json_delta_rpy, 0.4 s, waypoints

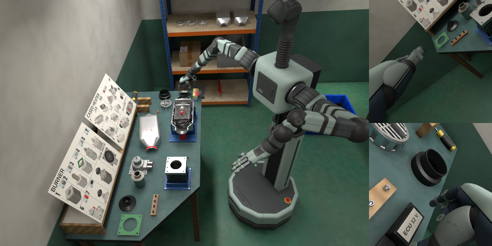R 269 -717 835, 0 0 -100, 82 -57 0, 48, tips 12 -2 105, 12 80 106, 5 37 62, -9 34 55. L 453 327 1154, -1 0 -100, -97 26 2, 25, tips 46 -87 63, 22 -121 81, 4 -129 85, -15 -122 82. Base. Camera 959 849 2060, -29 -67 -68, -89 45 -7

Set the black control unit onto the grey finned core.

{"right": {"position": {"x": 1.3, "y": 2.7, "z": -30.3}, "rotation": {"roll": 0.1, "pitch": 0.0, "yaw": 0.0}, "thumb": {"thumb_x": 0.0, "thumb_y": 0.7, "thumb_z": 0.0}, "index": {"index_x": 0.0, "index_y": 0.2, "index_z": 0.0}, "middle": {"middle_x": -0.3, "middle_y": 0.2, "middle_z": -0.4}, "ring": {"ring_x": 0.0, "ring_y": 0.0, "ring_z": -0.4}}, "left": {"position": {"x": -0.1, "y": -0.2, "z": 0.1}, "thumb": {"thumb_x": 0.2, "thumb_y": -0.4, "thumb_z": 0.3}, "index": {"index_x": 0.0, "index_y": -1.2, "index_z": -1.0}, "middle": {"middle_x": 0.1, "middle_y": -0.3, "middle_z": -0.2}, "ring": {"ring_x": -0.2, "ring_y": 0.2, "ring_z": 0.1}}}
